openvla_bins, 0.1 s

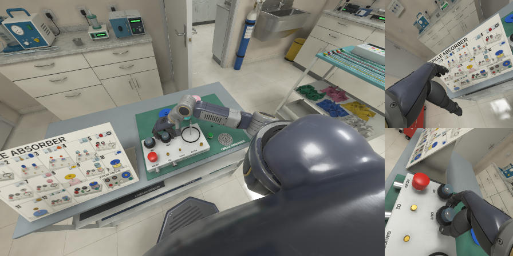R -138 44 655, -1 59 81, -100 -4 2, 53, tips 15 11 124, 24 80 126, 7 80 125, -10 40 66, -22 39 60. L -464 198 252, 0 59 81, 50 70 -51, 96, tips 15 12 123, 21 -106 124, 4 -106 125, -13 -107 122, -28 -104 102. Base. Head -30 54. Camera 630, 0 -59 -81

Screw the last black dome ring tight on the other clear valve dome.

128 128 128 128 141 146 100 128 132 128 128 129 128 128 127 128 128 128 128 128 128 128 128 128 128 128 128 128 255 128 128 128 128 128 128 128 128 128 128 128 128 128 128 128 128 128 128 128 128
